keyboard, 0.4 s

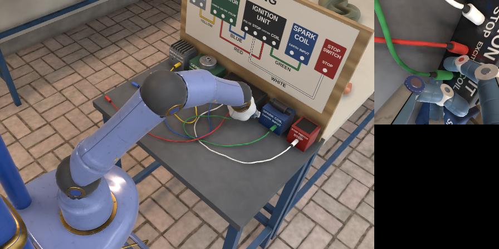R 242 884 884, 25 81 53, 68 -53 50, 28, tips 0 28 101, 17 10 146, -16 9 146. Base. Camera 910, 4 73 68, 100 -5 0

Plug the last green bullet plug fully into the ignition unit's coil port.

> a12 r7 s15 q1 thumb 0 0 2
